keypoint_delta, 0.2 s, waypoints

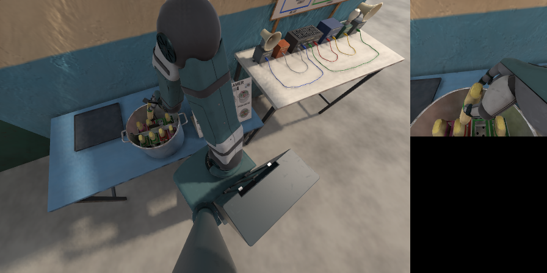R -290 595 452, -70 71 -4, 0 5 100, 25, tips 16 19 124, 15 73 125, 6 45 65. Base. Head -36 66. Camera 890, 0 91 41, 100 0 0

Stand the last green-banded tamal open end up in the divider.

R484502508532525499527524471t501506499i501495500m500499500 B500500500 E505500
